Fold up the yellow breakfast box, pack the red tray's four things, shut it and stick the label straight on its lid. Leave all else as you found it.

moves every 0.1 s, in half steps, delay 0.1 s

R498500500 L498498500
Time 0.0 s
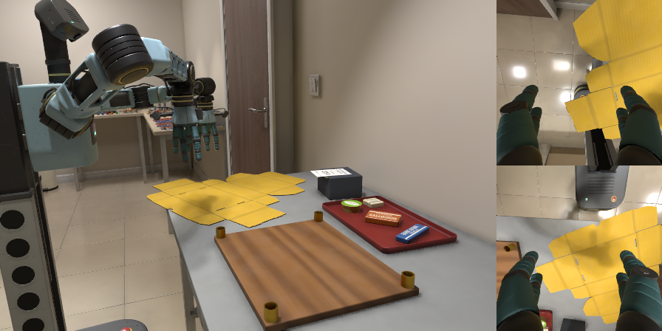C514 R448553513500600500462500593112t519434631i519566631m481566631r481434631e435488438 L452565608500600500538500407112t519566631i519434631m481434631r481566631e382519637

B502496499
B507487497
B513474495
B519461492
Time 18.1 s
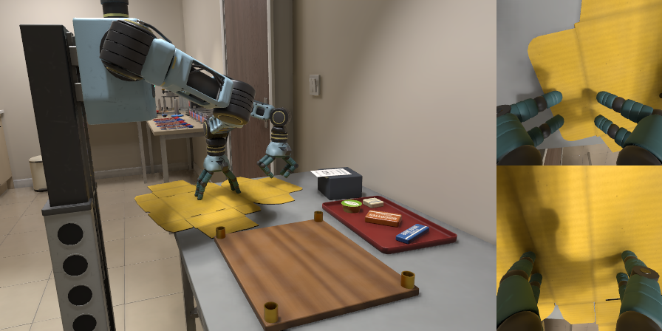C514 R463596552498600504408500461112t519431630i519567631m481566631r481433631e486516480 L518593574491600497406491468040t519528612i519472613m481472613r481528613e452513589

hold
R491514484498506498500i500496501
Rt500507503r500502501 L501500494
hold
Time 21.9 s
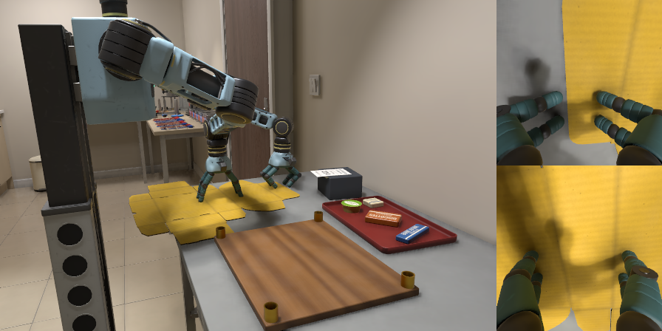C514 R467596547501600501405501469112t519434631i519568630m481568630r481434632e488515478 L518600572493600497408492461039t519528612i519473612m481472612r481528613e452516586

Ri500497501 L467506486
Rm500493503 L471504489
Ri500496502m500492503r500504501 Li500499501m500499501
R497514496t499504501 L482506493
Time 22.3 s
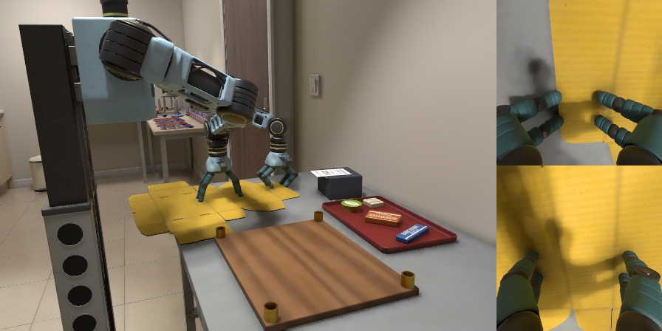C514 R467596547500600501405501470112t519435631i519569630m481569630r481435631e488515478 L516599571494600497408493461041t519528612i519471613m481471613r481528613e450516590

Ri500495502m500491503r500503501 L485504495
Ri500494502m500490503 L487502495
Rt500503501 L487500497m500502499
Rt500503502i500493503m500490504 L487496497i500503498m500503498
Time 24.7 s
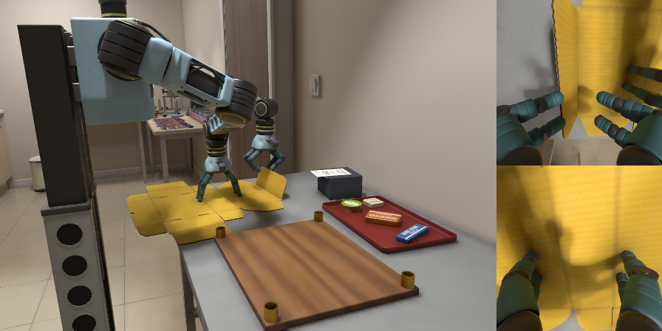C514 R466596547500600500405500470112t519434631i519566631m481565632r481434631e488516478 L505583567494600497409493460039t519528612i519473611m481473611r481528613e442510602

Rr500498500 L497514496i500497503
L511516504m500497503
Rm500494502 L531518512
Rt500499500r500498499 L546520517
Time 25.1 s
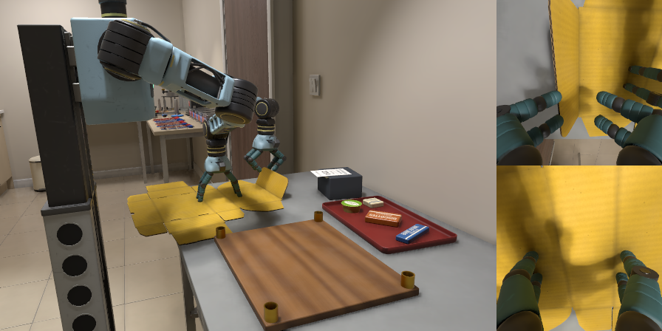C514 R466596547500600501405500470112t519434631i519566631m481565632r481434631e488516478 L507584568493600497409493460042t519528612i519470614m481470614r481528613e444510601

L553522522
L553528522i500501499m500501499
L549534521i500502499m500502498
L533532514
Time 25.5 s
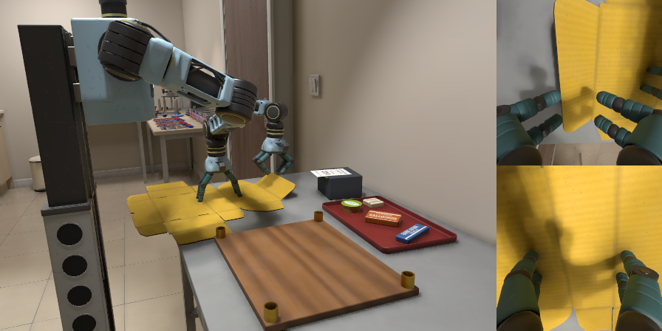C514 R466596547500600500405500470112t519434632i519566631m481565632r481433631e488516478 L514588571491600496409491461041t519528612i519471613m481470614r481528613e449512594

Li500501499
hold
Rt500499499m500495502
hold
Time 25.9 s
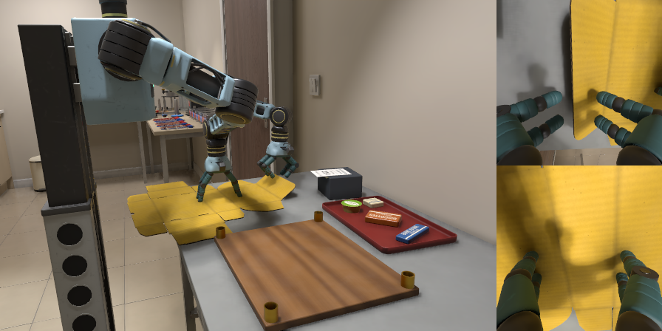C514 R466596547500600500405500470112t519434632i519566631m481565632r481433631e488516478 L517591572492600497408491461040t519528612i519472613m481472613r481528613e451513591

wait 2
Rm500495501r500499500 L502500500
Rr500500501 L504502501
Rr500501500
hold
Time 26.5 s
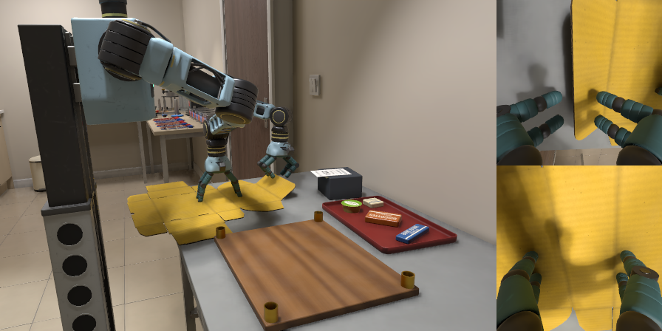C514 R466596547500600500405500470112t519434631i519566631m481565631r481433631e488516478 L517591572492600497408491461040t519528612i519472613m481472613r481528613e451513591

L502502500
hold
Rm500495502
hold
R503510493t500505500i500490502m500491501r500507501 Lt500497497i500503497m500503497r500498497
R501486477500500500500i500493501m500493501
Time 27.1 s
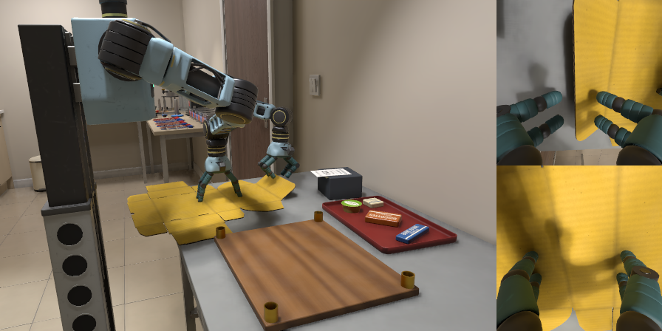C514 R466596547500600500405500470112t519435631i519566631m481565631r481434630e488516478 L517591572492600497408491461039t519527612i519472612m481472612r481528612e451513591

R498460451t500506500i500494500 Lr500498497
R493454416500498500500t500506500i500495500m500494500r500506500 Lt500497499i500503498m500503498r500497498
R486460382500496500500t500501500i500499500m500499500r500501500 Lt500498499
R482478361500494500500t500514502i500479503m500479502r500522503 Lt500493496i500510495m500510495r500490495
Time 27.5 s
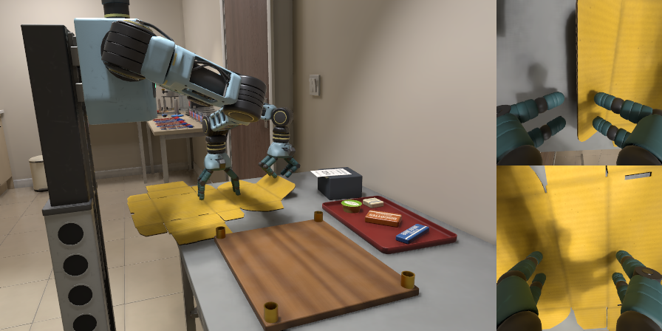C514 R466591537500600500405500469102t518441631i519559631m481558631r481441631e494513469 L518591572492600497408491461032t519524609i519476609m481476609r481525609e451513591

R482490351500492500500t500502500i500499500m500499500r500502500 Lt500497498i500504498m500504498r500496498
R483494348498492500500t500511502i500485502m500485502r500515502 Lt500494497i500510495m500510495r500490495
R483496348498492500500t500494499i500507498m500508498r500492498e529478384 Lt500502502i500497502m500497502r500503502
R483496346t500495499e521476381
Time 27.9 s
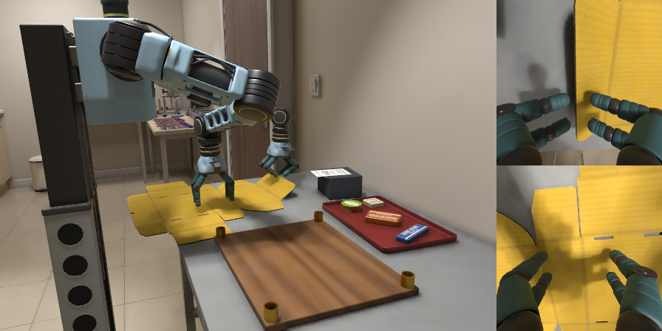C514 R464590515500600501406501465083t518449633i519549633m481548633r481451633e500510452 L518591572492600497408491461019t519519607i519483606m481483606r481517606e451513591

R481498347498494500500e514472379
R481498347498494500500r500496499
R480502351498492500500
R476518374
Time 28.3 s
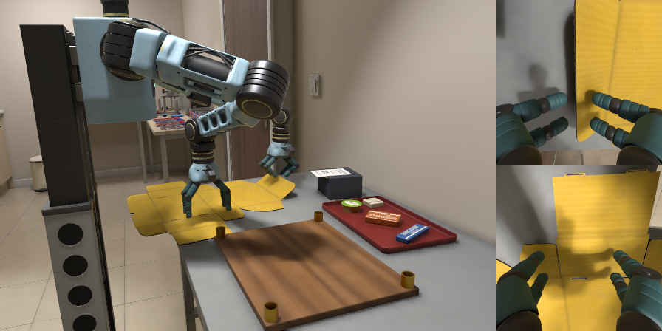C514 R462590492501600501408501462097t518443631i519557631m481557631r481443631e502507433 L517591572492600497408491461028t519522609i519478609m481478609r481522609e451513591

R474536401498496502500
R477546437
R485546468
R493532487
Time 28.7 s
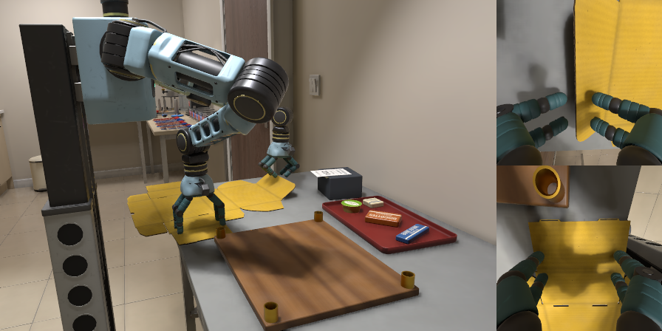C514 R459595480500600501408500460098t518443631i519557631m481557631r481443631e499508423 L517591572492600497408491461028t519522609i519478609m481478609r481522609e451513591

hold
R497516496
Ri500501500m500501500
hold
Ri500502500
hold
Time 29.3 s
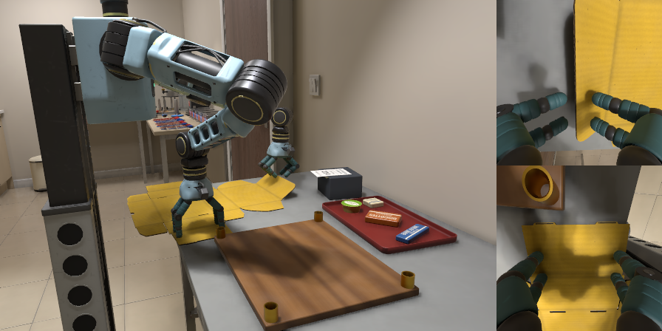C514 R459596480499600500408500460098t519442631i519556631m481557631r481442631e499508423 L517591572492600497408491461028t519522609i519478609m481478609r481522609e451513591

Rm500502500
Rt500502501 L498496498
Rr500501501
Ri500503500 L497496496
hold
Rm500502500r500501500
L498498498
Ri500503500r500501500
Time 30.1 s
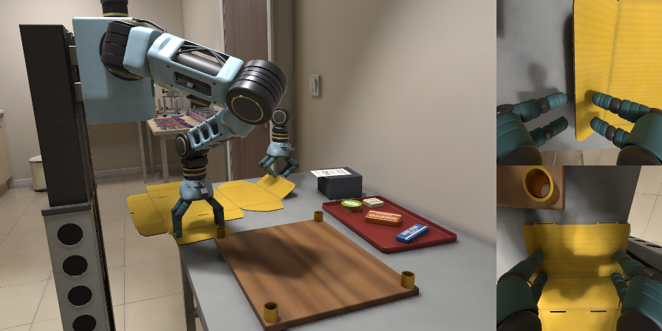C514 R459596480500600500408500460098t519442631i519557631m481557631r481442631e499508423 L517591572492600497408491461028t519522609i519478609m481478609r481522609e451513591

Rm500502500
L493508497498500502500
L484526493497500507500
Ri500503500 L473536489496498511500
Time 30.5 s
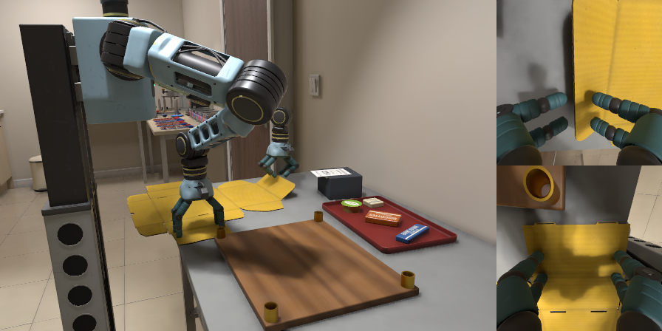C514 R459596480500600500408500460098t519442631i519557631m481557631r481443631e499508424 L516592572491599496409490461028t519522609i519478609m481478609r481522609e451513591

Rt500502501 L462538483495498513500
Ri500504500r500501501 L453530481495498515500
Rm500502500 L449526478493500516500
L451516477495500513500
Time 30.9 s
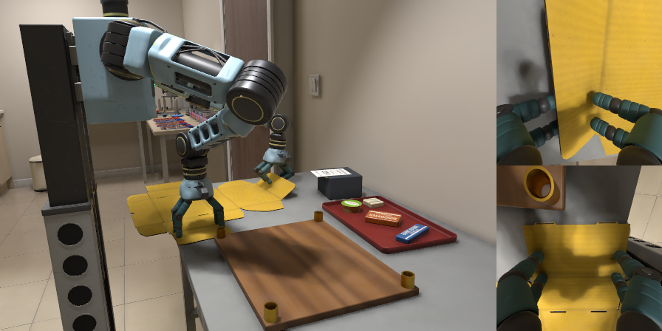C514 R459596480500600500408500460098t519443631i519557632m481558631r481443631e499508424 L510598569483598493410482461028t519522609i519478609m481478609r481522609e450516590

Ri500504499 L457502480496500509500e489500517
L466482482
Rt500502500 L475460489
L480444490500500498500
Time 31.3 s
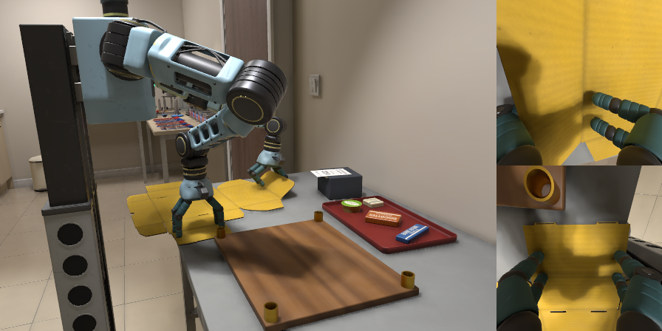C514 R459596480500600500408500460098t518443631i519557631m481559631r481443631e499508424 L505596567480598491411478461030t519522609i519476610m481476610r481522609e447516594

L482432489501500496500
Rm500499499 L479424488503500493500
L477420486505500493500i500503499m500503499
L472414485504500491500
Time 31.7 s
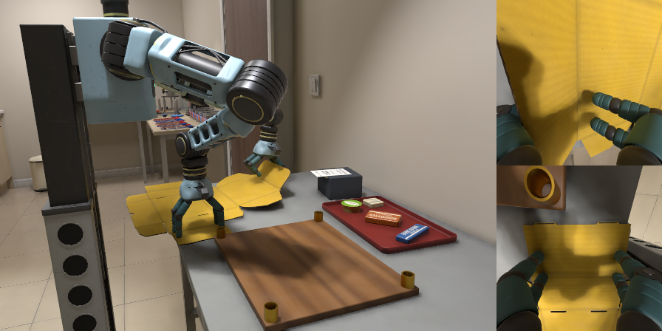C514 R459596480500600500409500460098t518443631i519557631m481559631r481443631e499508423 L502586566483598492410482461030t519522609i519475610m481476610r481522609e444512600

Rm500499500 L466410484506500489500i500504499m500504499
L460408482505502487500
L455408479507502486500i500503499m500503499e468460541
Rm500499501r500501500 L457422480506500489500
